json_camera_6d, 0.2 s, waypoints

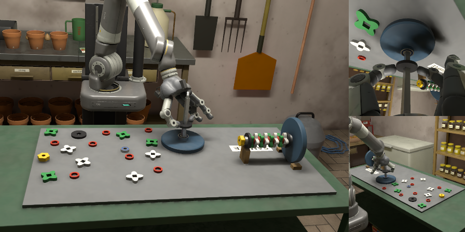R 38 28 1439, 30 95 0, 72 -23 65, 48, tips 0 -37 159, 30 107 171, 0 34 161, -30 104 172. Base. Camera 713, 9 -91 -41
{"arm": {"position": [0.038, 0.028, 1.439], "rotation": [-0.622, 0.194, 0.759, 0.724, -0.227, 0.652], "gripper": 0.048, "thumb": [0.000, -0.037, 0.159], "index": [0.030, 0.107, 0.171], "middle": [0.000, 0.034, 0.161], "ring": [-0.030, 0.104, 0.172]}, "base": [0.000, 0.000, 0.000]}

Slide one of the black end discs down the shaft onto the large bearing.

{"arm": {"position": [0.036, 0.050, 1.449], "rotation": [-0.623, 0.194, 0.758, 0.723, -0.227, 0.652], "gripper": 0.034, "thumb": [0.000, -0.035, 0.159], "index": [0.030, 0.114, 0.166], "middle": [0.000, 0.030, 0.161], "ring": [-0.030, 0.104, 0.171]}, "base": [0.000, 0.000, -0.001]}
